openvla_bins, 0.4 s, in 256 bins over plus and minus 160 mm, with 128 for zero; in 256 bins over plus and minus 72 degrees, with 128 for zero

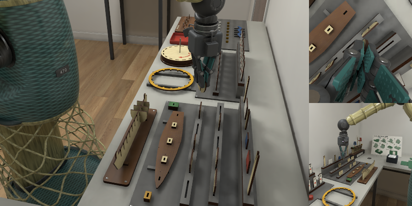R 142 -72 860, 3 83 56, 96 -18 23, 4. Base. Camera 591, -1 -83 -56

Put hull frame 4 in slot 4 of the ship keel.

57 139 116 127 81 96 0 128 128 128
